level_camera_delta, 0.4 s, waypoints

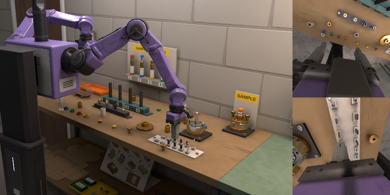R 150 605 1341, 0 100 0, -65 0 -76, 2. L -333 339 1757, 0 100 0, 85 0 -53, 94. Base. Camera 646, 1 30 95, 100 -2 0

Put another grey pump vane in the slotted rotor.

R506469504500500500498 L500500500 B500500500
